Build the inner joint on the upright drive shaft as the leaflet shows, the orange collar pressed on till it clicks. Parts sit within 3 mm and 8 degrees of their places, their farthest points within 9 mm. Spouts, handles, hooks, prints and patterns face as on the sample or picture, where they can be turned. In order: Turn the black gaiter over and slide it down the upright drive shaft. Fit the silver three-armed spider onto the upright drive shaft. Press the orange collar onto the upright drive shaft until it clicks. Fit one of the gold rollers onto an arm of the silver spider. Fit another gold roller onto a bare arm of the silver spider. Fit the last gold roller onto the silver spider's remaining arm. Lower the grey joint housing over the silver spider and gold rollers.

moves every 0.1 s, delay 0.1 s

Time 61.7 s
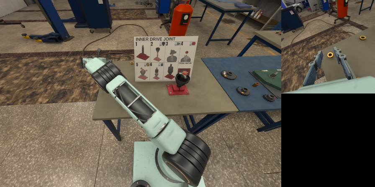C553 R430629440517553583598500480045e470564317 E500553

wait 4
R500499500
hold
hold
hold
R501504502
R502508504
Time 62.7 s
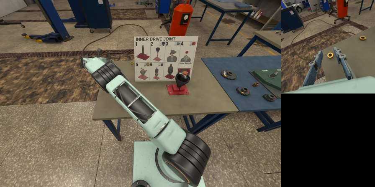C553 R430629440517553583598500480045e470565318 E500553

R502513507
R502517508500499500500
R503519507
R502516505
R500512502
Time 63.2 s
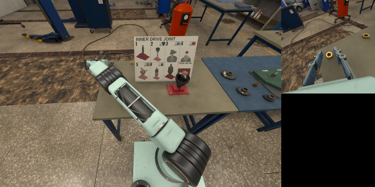C553 R431637444517553583598500480045e471572320 E500553

R500509501
R500505500
R500504500
R500505500
hold
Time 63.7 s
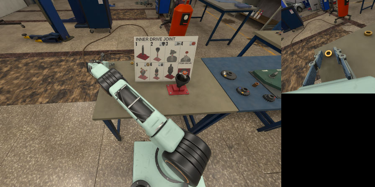C553 R431640445517552584598501480045e470574321 E500553

hold
R501502499499500500490
R501500499499500500490
R501499499499500499490
R500499500500500499463
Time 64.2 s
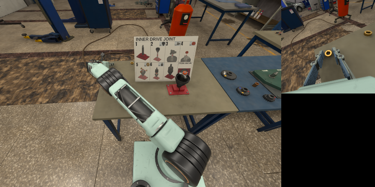C553 R432639444517553583598500480035e470573321 E500553

hold
hold
hold
hold
hold
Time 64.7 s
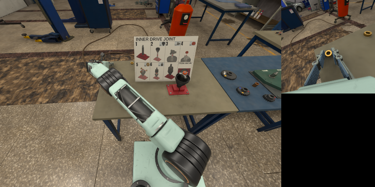C553 R431639444517553583598500480029e470574320 E500553

hold
hold
R500493499
R501484499500500501500
R505470496498501503500
R510460491496501504500
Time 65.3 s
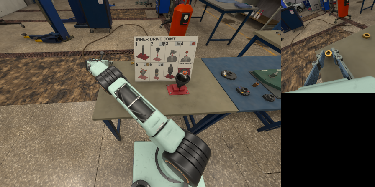C553 R432633443516554583598502480028e471567319 E500553

R518451484493501507500
R526450477491502510500
R533452473489502512500
R537457470488503512500
R541461469488503511500
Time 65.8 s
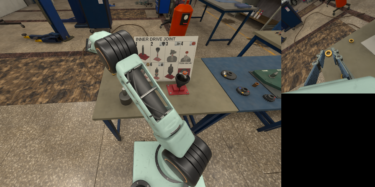C553 R447607430506568573596517477028e489530311 E500553

R542465468488503511500
R545467468488504511500
R548469467487504511500
R549473468486504511500
R551476469487504510500
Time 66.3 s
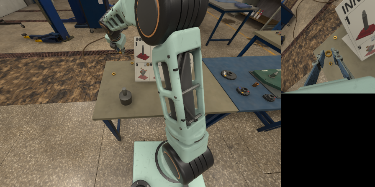C553 R471589412494582557589530466028e517509299 E500553

R553479470487504510500
R555480470486504510500
R556483471486504509500
R557486472486505509500
R558489474485505508500e514496488
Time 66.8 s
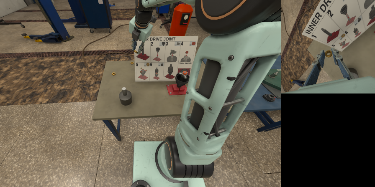C553 R500579395482591538580536452028e533501285 E500553

R560491476485504508500e512498495
R561494478485504508500
R563498479485505507500
R563502482485505506500
R564505485485505506500
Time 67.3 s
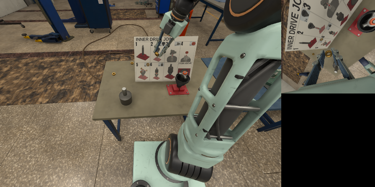C553 R533576383472595515571531436028e541502287 E500553

R565509488485505506500
R563513491485505505500
R562519494485505505500
R560524497485504504500
R558530500485504503500
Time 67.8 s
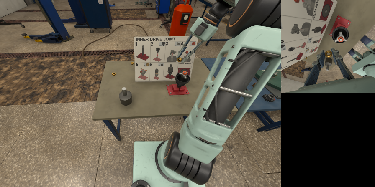C553 R567584379462592492562519423028e558514305 E500553

R552536503485504503500
R538541503486504503500
R522540502488503502500
R507529499491502501500
R497518497494502500500
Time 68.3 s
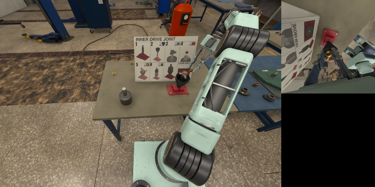C553 R585603379456585472556502417028e572539323 E500553

R495507497
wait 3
R500500500
hold
hold
R499499499
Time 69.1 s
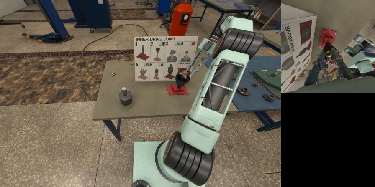C553 R584605379456585471555500416028e572538323 E500553

R497499498
R495498497
R494498496
R493498496
R493499495
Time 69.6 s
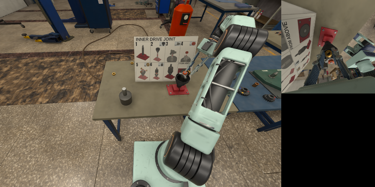C553 R581604377456585471555500416028e570535321 E500553

R495500497
R497500498
R498500499
R499500499
hold
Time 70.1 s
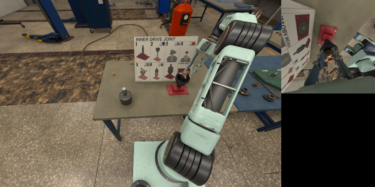C553 R579604376456585471555500416028e569533320 E500553

hold
R497500498
R494500496
R495500496
hold
hold
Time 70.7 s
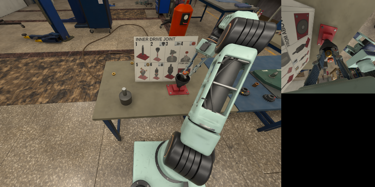C553 R578604375456585472555500416028e568531319 E500553

R498500498499500501512
R499500499
hold
hold
hold
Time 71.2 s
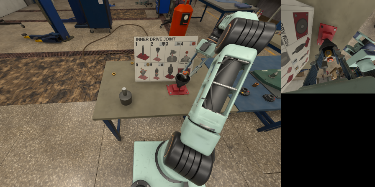C553 R578604375456585471555500416041e568531319 E500553

hold
hold
R505497504
R508493506
R506486502
R499480497500501499500
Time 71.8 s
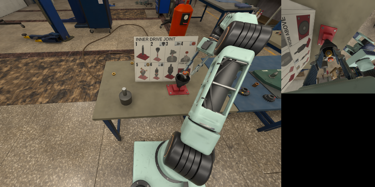C553 R580601376456585471555500416041e569533320 E500553

R481479488498508498500e482474485
R462484481495516496500
R451487480492526494500
R448491484489535493500
R447495489487540493500
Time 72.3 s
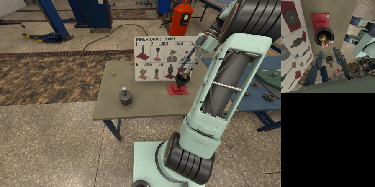C553 R561593368453586479519486403041e555515307 E500553

R446497493486541494500
R446498497485542495500
R445500500485543496503
R445503504485542498500
R446504507484542499500
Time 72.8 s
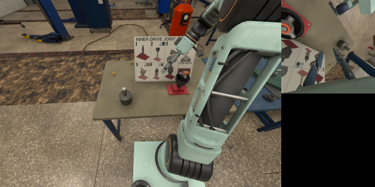C553 R530593367450586494444462426044e541504293 E500553

R447506510484542500500
R447507513484542502500
R449508515484542504500
R449510518484542505500
R449511520484541506500
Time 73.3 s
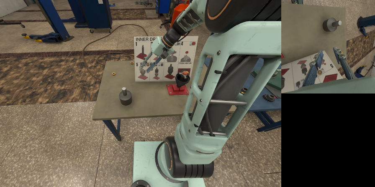C553 R501597374447584508416446501044e533503289 E500553

R451513522484541507500
R452514524483541508500
R453515525483541509503
R455517527484540511500
R455518529484540513500
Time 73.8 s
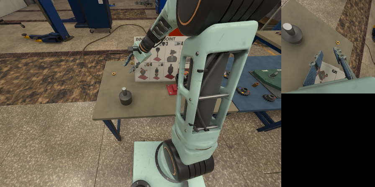C553 R475605387445581522454449572047e524506296 E500553

R457520530484540514500
R458522531484539515500
R461524531484538516500
R464527530484537517500
R470529526485535517500
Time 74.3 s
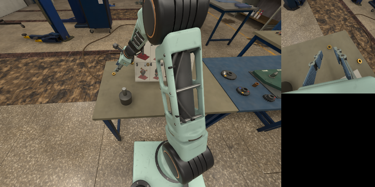C553 R453617403445575537529476593047e512516308 E500553

R477528522486531517500
R486522514490523513500e491516515
R495515508494514508500
R498508503498507504500
hold
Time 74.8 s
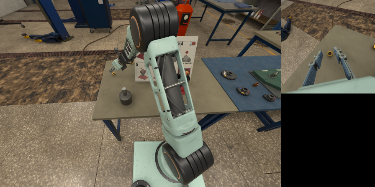C553 R446627410446571545564500577047e507523315 E500553

hold
hold
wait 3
R499504501
R498508502
R496514503
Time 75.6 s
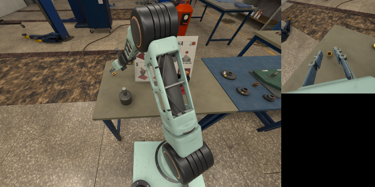C553 R446629410446571545564500577047e507524316 E500553

R495517504
R496519504
R497517503
R498513501
R500509500
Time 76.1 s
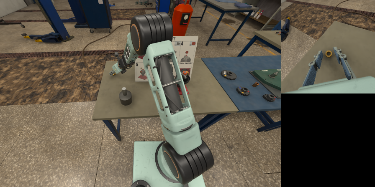C553 R444638412446571545564500577047e506530322 E500553

R500505500
R500507500
hold
hold
hold
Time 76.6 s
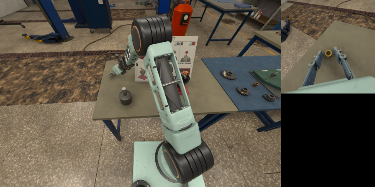C553 R443638412445570545564500577047e507530323 E500553

R501503500499500499490
R501500500499500499490
R501500500500500499490
R500500499500500499490
R500500499500500500463
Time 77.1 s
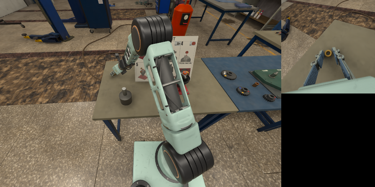C553 R444638412445571545564500577031e507530322 E500553

R501500500
hold
hold
hold
hold
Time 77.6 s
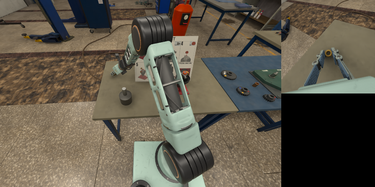C553 R444638412445571545564500577028e507530322 E500553

hold
R501493500500500499500
R503485498
R512475491498500495500
R524470483496500491500
R535466476493499486500
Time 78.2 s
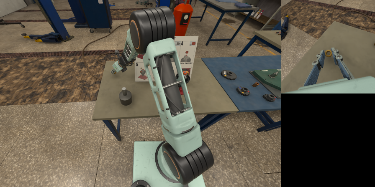C553 R450629408450576543563498577028e506522313 E500553

R543467472491498481500
R549469471489499478500
R553471472488499478500
R556474473487499477500
R557477475487499477500
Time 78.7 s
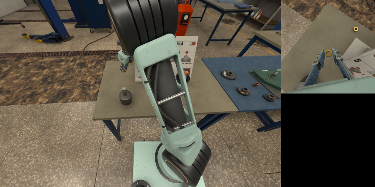C553 R476613392481595524559491581028e500512295 E500553

R559479476487498477500
R561480478486498478500
R562483480486498479500
R562486483486498479500
R564489486485498479500
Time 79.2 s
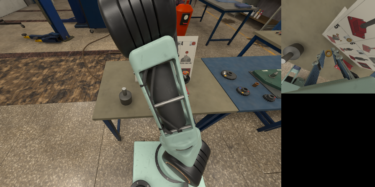C553 R509603381520598501551489585028e499513296 E500553

R565493489484498479500e489517521
R566497493484498479500
R564500497485498480500
R558505499486499481500
R548509501487499483500
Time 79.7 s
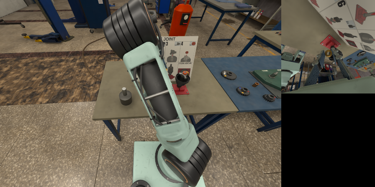C553 R544602377553581476546497589028e495525310 E500553

R533509501490499488500
R519508499494499493500
R509504498498499496500
hold
R499500500500500500500
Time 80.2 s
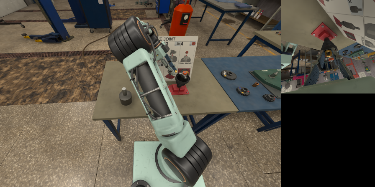C553 R554606377564571469545500590028e493532316 E500553

hold
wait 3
R502500500
R504500499
R506501498
R508501497
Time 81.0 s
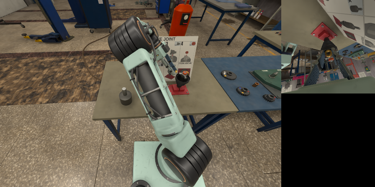C553 R555606377563571468545500589028e494531316 E500553

R508500496
R508499496
R506500497
R504500499
hold
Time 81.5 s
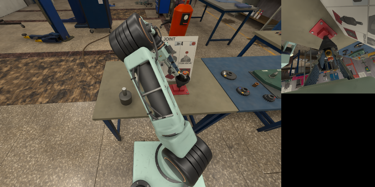C553 R559606375563571468545500589028e495530316 E500553

hold
hold
R504500498
R507500496
R505499497
hold
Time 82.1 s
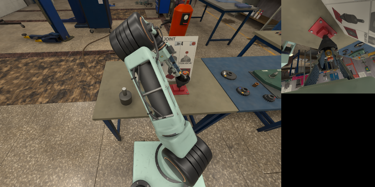C553 R560606374563571469545500589028e495529315 E500553

hold
hold
R502500500500500500512
hold
hold
hold
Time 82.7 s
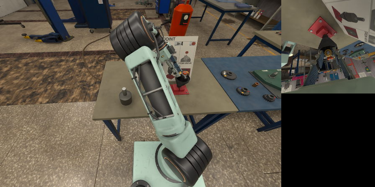C553 R561606374563571468545500589041e495529315 E500553

R499500500
hold
hold
hold
R496497502
R490493504
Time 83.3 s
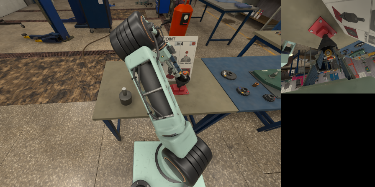C553 R560605374563571468545500589041e495529315 E500553

R481486505
R474478504499499500500
R468470499497494502500
R465466493494488504500
R462465491489478507500
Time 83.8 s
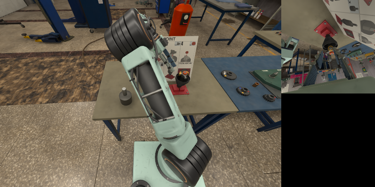C553 R545592375564572472536505593041e493525309 E500553

R461467493484470509500
R459470495482465509500
R456473498481463507500
R453478502481462505500
R452484508481462504500
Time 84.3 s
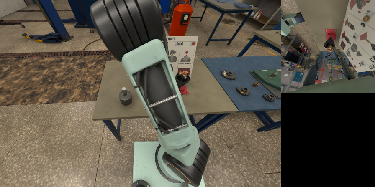C553 R522576373565575492469537588041e496514294 E500553

R452490514481462502500
R453497518481462501503
R453504523481461499500
R457509526482461497500
R460514530482460495500
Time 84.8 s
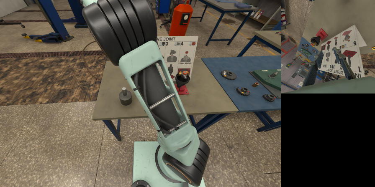C553 R496575384563576513424559528044e491518296 E500553

R462518533483460493500
R466522535483461491500
R469524535484461490500
R473527537484461488500
R476529537485462486503
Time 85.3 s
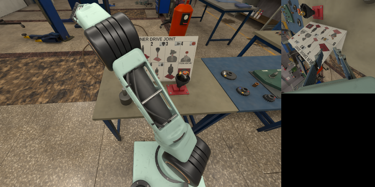C553 R478587403559573534443568453044e485529306 E500553

R479532538486462484500
R483533539486462483500
R486534539487462481500
R490535539488463480500
R494535538488464478500
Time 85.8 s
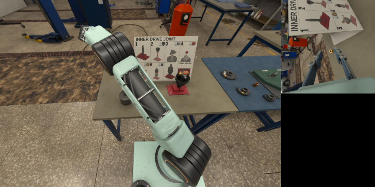C553 R469605423551567555513557419047e482540314 E500553

R499537538489465476500
R506537537490466475500
R512537534491466474500
R519532528492469474500
R522526520494473476500
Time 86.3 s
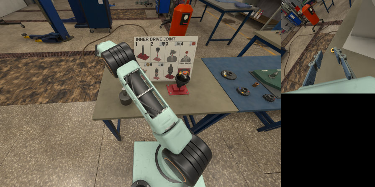C553 R473624442541557571578518441047e483549322 E500553

R520516512496480483500
R514509505497488489500
R508503502
R503501501500499499500
hold
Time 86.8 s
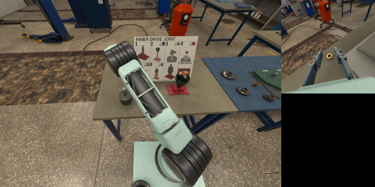C553 R479629446536553577591500458047e484548322 E500553

R500499500500500500500
hold
hold
hold
R501504501
R501508503
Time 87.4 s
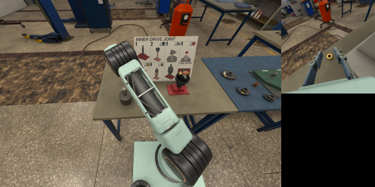C553 R479629446536553577591500458047e484549322 E500553

R501513505
R501517505
R501518505
R500516504
R500512502
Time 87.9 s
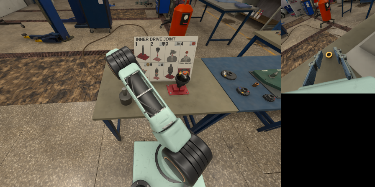C553 R480637449536553577591500458047e483556325 E500553

R500510500
R500505500
R500503500
hold
hold
hold
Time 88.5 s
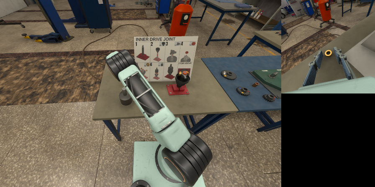C553 R480640449536553577591501458047e483557326 E500553

R500501500500500500460
R500500500500500500490
R500499500499500499490
R500499500499500499460
R500500500500500500500
R500500500
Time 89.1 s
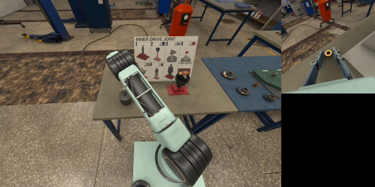C553 R480640449536553577591500458030e483557326 E500553

hold
hold
hold
hold
hold
